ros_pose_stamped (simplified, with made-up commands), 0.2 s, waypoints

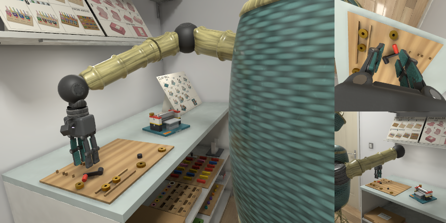R 602 274 88, 0 -1 -100, 92 40 0, 40. Base. Camera -102 480 395, 76 -60 -24, -63 -77 -7
pose: {position: {x: 0.6016, y: 0.2740, z: 0.0876}, orientation: {x: 0.548, y: 0.836, z: -0.003, w: 0.002}}
gripper: {position: 0.0401}
base: {forward: 0.0000, left: 0.0000, turn_left: 0.000}

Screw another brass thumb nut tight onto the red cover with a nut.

pose: {position: {x: 0.5865, y: 0.3009, z: 0.0829}, orientation: {x: 0.455, y: 0.890, z: 0.001, w: -0.003}}
